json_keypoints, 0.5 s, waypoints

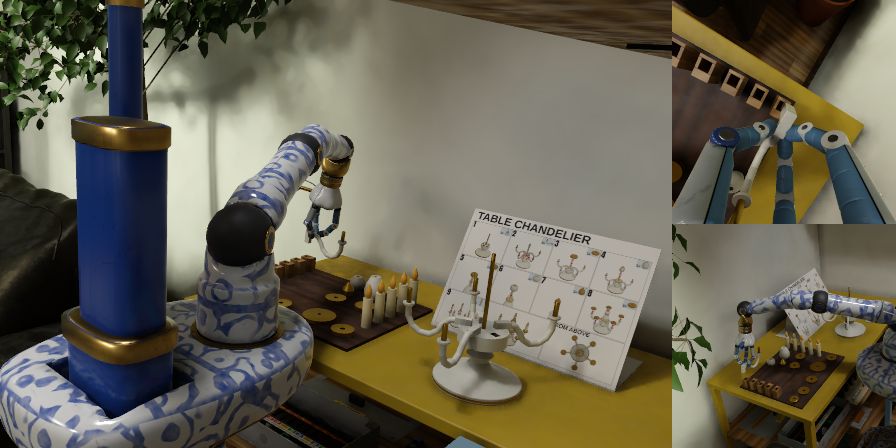R 648 347 122, 2 25 -97, 100 1 2, 7, tips 0 -18 147, 6 6 143, -7 5 143. Base. Camera -631 -772 582, 75 62 -25, 65 -76 7
{"arm": {"points": [646.1, 316.9, 238.3, 634.4, 347.3, 122.0, 661.6, 347.6, 122.5], "thumb": [0.0, -17.5, 146.5], "index": [6.4, 6.0, 143.2], "middle": [-6.7, 5.4, 142.9]}, "base": [0.0, 0.0, 0.000]}

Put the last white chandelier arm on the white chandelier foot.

{"arm": {"points": [646.6, 279.8, 259.1, 638.6, 310.3, 142.9, 658.6, 310.3, 143.3], "thumb": [0.0, -1.6, 138.5], "index": [1.4, -5.0, 138.2], "middle": [-2.6, -3.7, 138.9]}, "base": [-0.1, 0.2, 0.000]}
